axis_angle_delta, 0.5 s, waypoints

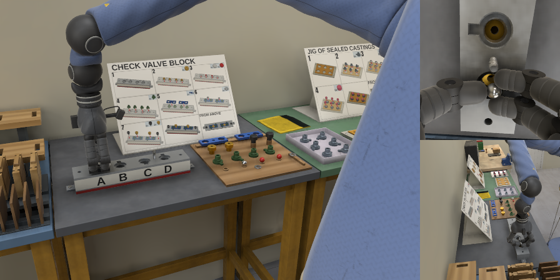R 800 146 51, 0 0 -100, -92 38 0, 3, tips 0 -14 159, 15 13 160, -15 9 160. Camera -52 579 520, 65 -65 -39, -71 -70 0

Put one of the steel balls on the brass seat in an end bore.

position: 0.1 -0.2 0.1; gripper: 0.2; thumb: 0.0 -0.1 0.0; index: 0.0 -0.1 0.0; middle: 0.0 0.0 0.0
